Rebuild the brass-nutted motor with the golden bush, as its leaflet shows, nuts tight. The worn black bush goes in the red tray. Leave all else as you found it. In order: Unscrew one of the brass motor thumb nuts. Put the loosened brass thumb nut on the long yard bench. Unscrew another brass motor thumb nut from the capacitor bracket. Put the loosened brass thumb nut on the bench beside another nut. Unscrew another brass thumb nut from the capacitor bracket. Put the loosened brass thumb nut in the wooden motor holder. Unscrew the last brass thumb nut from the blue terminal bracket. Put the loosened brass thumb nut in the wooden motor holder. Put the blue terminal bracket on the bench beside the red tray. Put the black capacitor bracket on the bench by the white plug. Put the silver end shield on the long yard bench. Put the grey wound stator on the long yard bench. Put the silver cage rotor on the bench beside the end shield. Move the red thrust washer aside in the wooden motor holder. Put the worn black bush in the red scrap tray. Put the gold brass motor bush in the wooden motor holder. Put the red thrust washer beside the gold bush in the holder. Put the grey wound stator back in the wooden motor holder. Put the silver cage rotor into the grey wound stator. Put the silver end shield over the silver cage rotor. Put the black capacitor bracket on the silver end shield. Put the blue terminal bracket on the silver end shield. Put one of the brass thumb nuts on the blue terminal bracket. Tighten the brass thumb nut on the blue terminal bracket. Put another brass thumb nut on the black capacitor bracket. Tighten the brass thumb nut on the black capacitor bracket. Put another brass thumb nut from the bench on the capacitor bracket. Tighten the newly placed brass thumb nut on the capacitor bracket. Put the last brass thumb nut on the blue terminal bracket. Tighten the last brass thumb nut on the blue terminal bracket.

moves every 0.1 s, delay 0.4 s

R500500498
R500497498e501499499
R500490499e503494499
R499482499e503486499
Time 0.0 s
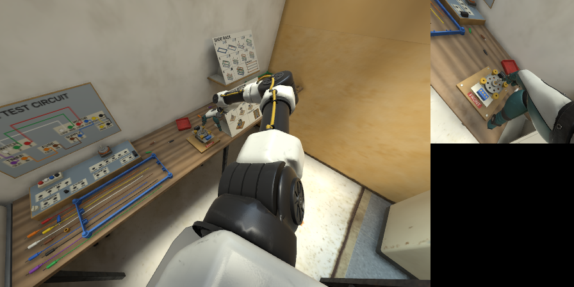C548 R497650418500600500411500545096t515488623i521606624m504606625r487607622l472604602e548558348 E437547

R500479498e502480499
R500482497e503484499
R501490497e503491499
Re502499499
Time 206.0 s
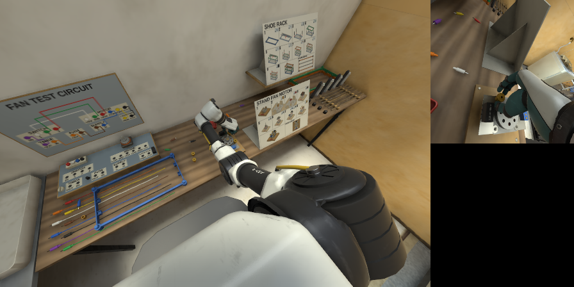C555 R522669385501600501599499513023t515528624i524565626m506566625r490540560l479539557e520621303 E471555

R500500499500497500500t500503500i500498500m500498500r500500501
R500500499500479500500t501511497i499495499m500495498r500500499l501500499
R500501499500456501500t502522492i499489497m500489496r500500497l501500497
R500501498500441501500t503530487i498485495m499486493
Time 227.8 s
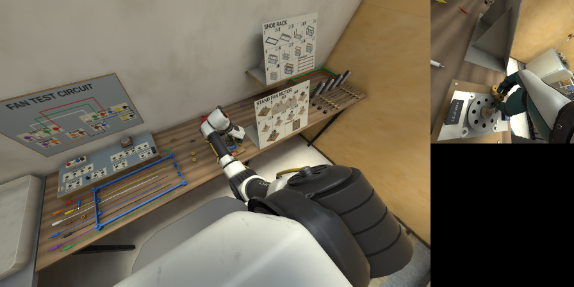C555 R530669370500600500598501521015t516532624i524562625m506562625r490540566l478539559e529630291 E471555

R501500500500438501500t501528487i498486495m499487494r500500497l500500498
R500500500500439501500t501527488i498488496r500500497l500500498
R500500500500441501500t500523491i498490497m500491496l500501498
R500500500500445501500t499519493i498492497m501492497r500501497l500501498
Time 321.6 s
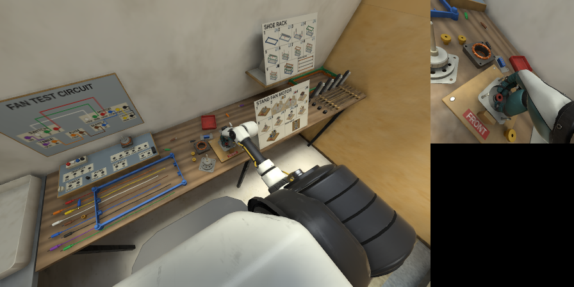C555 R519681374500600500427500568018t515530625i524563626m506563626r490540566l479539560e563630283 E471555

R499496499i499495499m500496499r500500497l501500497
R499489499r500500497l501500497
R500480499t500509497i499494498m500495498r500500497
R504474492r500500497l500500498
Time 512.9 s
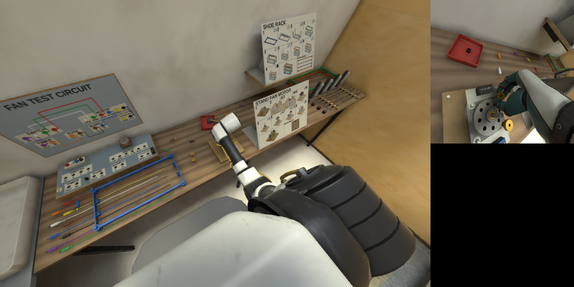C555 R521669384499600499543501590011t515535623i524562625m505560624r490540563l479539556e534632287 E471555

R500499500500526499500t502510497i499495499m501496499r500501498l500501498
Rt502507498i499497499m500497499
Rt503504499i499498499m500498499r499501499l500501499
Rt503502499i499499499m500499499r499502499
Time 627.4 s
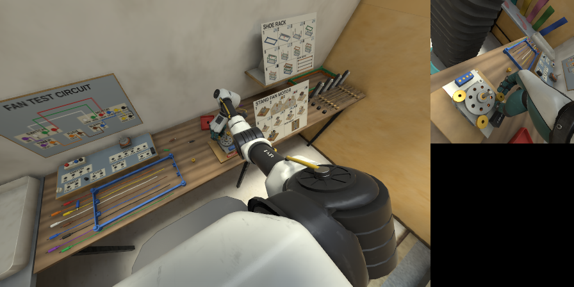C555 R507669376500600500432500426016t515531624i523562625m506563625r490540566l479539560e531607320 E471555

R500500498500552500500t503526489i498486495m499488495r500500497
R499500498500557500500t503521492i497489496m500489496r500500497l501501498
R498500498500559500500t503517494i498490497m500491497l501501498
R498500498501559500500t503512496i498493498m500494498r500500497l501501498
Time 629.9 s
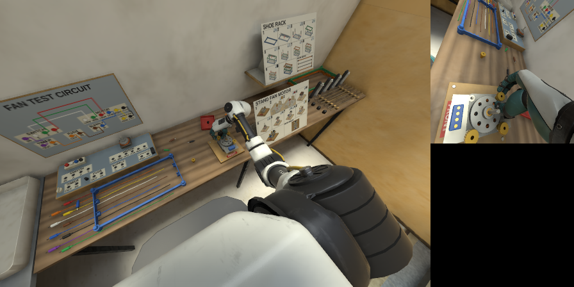C555 R507670376501600501401501488022t515529624i524566625m507567626r491541561l479539556e550622305 E471555

Rl500500501
Rt500503500i500497500m500496500r500500502
Rt500504500i500495500m500494500
R499501499500503500500t500504500i500495500
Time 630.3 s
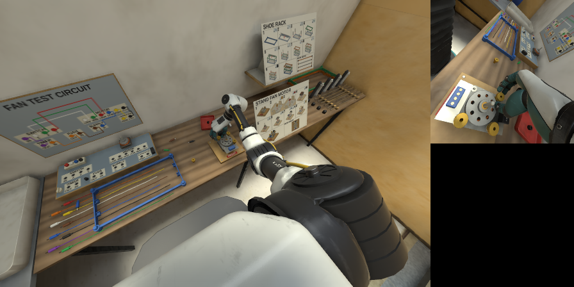C555 R507669376500600500407500462023t515528624i524566625m507567626r490541564l479539558e544617311 E471555

R499501500500519500500t500504500
R500501499500540499500t501512496i499494498m499493497r500500499
R501501498500554500500t503529488i497486494m499485492r500500497l501500498
R500501498500558500500t505536482i496481492m499480490
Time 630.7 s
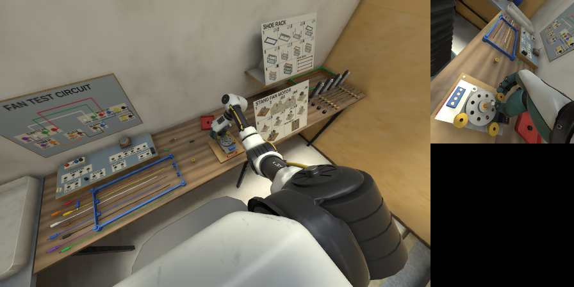C555 R507669376500600500407500463017t515530624i524562625m507563626r490541566l478539559e544618311 E471555

R499500499501558500500t507530486i497484493m499483491r500500497l501501497
R499500499501558500500t508528487i497485494r500500497
R499500499501552500500t509525489i497488495m497485493l500500498
R499499500501533500500t509519493i497491497m499488495r500500497l500500498
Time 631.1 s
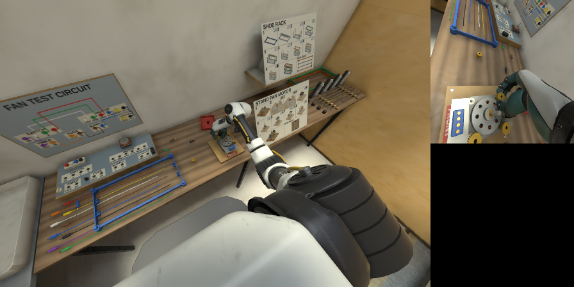C555 R507670376501600499401501516011t512534623i524560625m507562625r490541564l479539558e553624301 E471555

Rt509511496i498495498m500492496l500500498
Rr500501497l500501498
Rt509512496m499491496r500501497l500501498
Rt508514496i498493498m499490496
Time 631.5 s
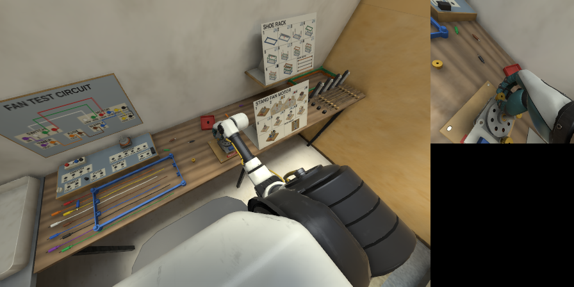C555 R507670375499600499437500578011t510535623i524559624m506562625r490541561l479540555e552632285 E471555

Rt504507498i499496499m500495498r500499500
R500500500500499499500t499500500i500501500m501501500r500499502l500499501
R500500500500486499500t500498500i500502500m501503500
R500500500500466500500t500497500i500504500m500504500
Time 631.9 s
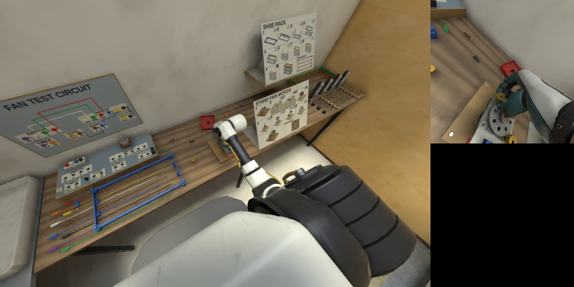C555 R507669375499600500441500581013t512533623i524560625m506562625r490541558l478541553e550633283 E471555

R500500500500450500500
R500501500500443500500t500498500
R499500500499441501500
R499500500499440501500r500500501l501500501
R499499500499442502500t500499500
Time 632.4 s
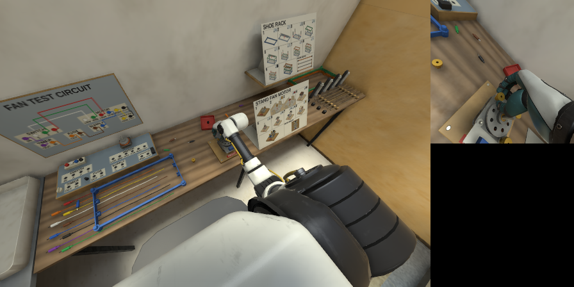C555 R507669376501600500427500568018t512531623i524563625m507565625r490540559l478540553e553631287 E471555

R498499498499460502500r500500501
Rl500500501
Rt501499501i500501500r500500502l500500502
R500499499500499500500t502499501l500499503
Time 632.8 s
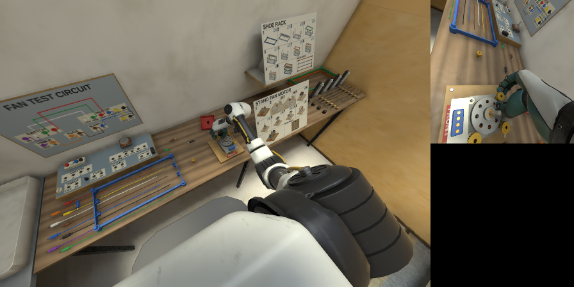C555 R507670376502600501400502496021t512529623i524565625m506566625r490540560l478540554e551623304 E471555

Rt502499501r500500502
Rr500500502l500499502
R499501499t501504500i499496500m500495500r500500504l500500503
R499501499500501500500
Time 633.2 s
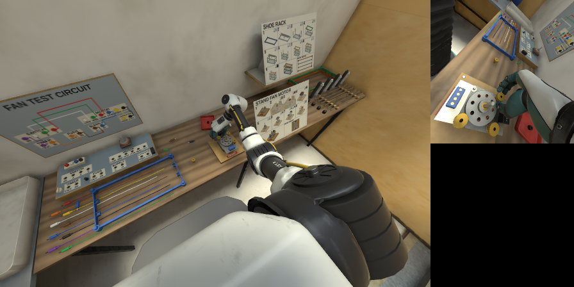C555 R507669376500600500407500462022t513529624i524565625m506566625r490540562l479540556e544617311 E471555

R499501499500512500500t501504500i500496500m500495500
R500501499500532499500t501507498i500498499m500497498l501500500
R500501498500549499500t503526490i498489496m499489494r500500497l501500498
R500501498501557500500t506540479i497481492m499481490l501500497
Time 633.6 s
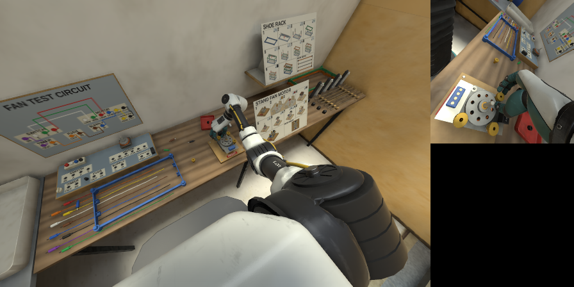C555 R507669376500600500408500462022t514529624i524565625m506566625r490540564l478539558e544617311 E471555

R499500498501559501500t507540477i496479491m499479489
R498500499501558500500t510540478i496480491m498478489r500500497l501500497
R498500500501557500500t513536481i496483492m499478489
R499499501501542500500t515532485i497485494m501481492r500500497l500500498
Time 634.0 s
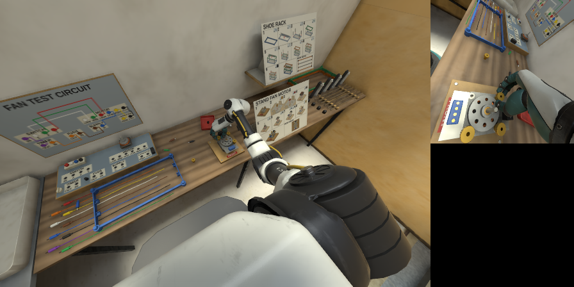C555 R507670376501600499400501498013t514534623i524561625m506562625r490540566l479539559e551623303 E471555

R500499500t517527488i496489496m497484493r500500497l500500498
R500499500500506499500t518520493i497493498m497487495l500500498
R499500499500501499500t518513496i498494498m501494497r500501497l500501498
Rt514509498i499495498m500496498l500501498
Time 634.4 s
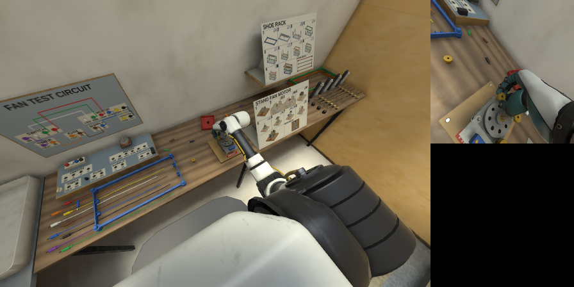C555 R507670376500600500434500575009t505536622i525558624m509562625r491540561l480539555e551633284 E471555

Rt508506499i499496499m500497499r500500499l500500499
Rt500502500i499498500m500499500r500499501l500499501
Rt498500499i500501500m500501500
Rt499498499i500503500m500503500
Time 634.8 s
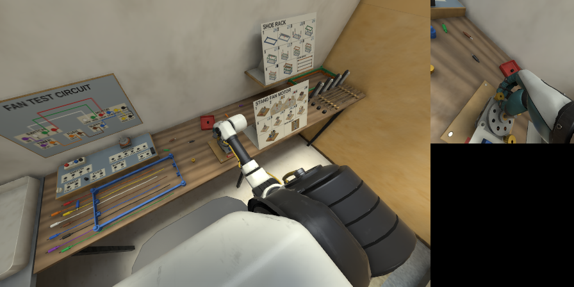C555 R507669376500600500442500581010t509535623i524561625m506560625r491540559l479540553e549633283 E471555

Rt501494499i500505499m500505499r500500501l500500501
Rt505493501i500506500m500506500r500500503l500500503
Rt506495501i500502500m500505500l500500503
Rt505498501m500501500l500500503
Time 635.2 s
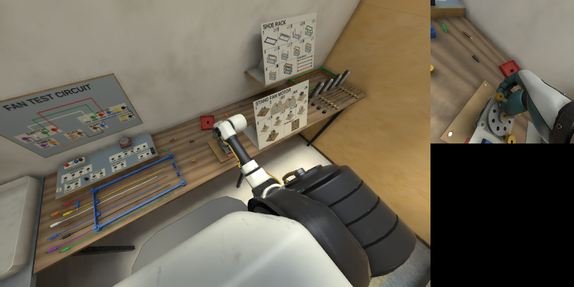C555 R507669376500600500442500581014t508533623i524562625m506562625r491540559l479539553e549633283 E471555

R500499500r499500502l500500503
R500495500
R500491499r500500502
R499489499r500500502l501500501
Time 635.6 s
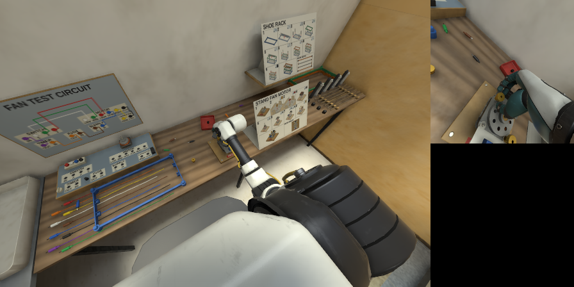C555 R507669376500600500442500581026t512527623i524568625m506568625r491540561l478539556e549633283 E471555

R499490499r500500502
R499493500
Rr500501501
hold
